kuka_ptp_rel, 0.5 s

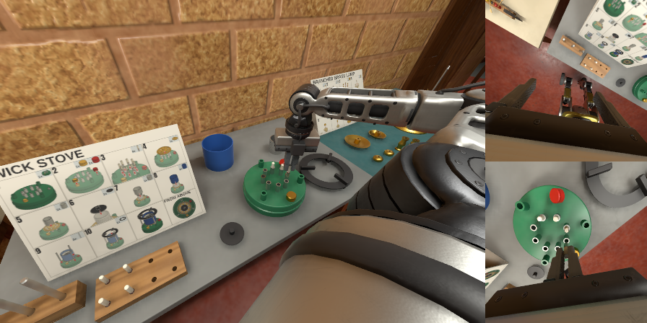R joints 99 103 -107 117 -96 83 64, 286 -460 156, 0 0 -100, -75 -66 0, 9. L joints 137 44 -105 95 125 -106 52, 393 209 456, 0 0 -100, 0 -100 0, 110. Torso joints 439. Base. Head -46 41. Camera 99 -60 540, 52 -54 -66, -72 -70 0

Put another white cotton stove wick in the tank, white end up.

R: PTP_REL {A1 -1.81, A2 -0.62, A3 -1.95, A4 -0.69, A5 -1.22, A6 -3.58, A7 0.16}
R: GRIP(0.0)
